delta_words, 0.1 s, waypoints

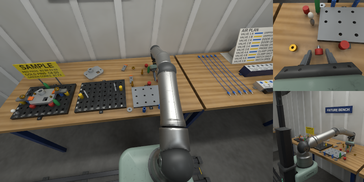R 181 638 641, 17 80 -58, -96 0 -27, 48. Base. Camera 666, 0 78 63, 100 0 0

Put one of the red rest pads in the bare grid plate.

R down 7 tipaway 0 close 40
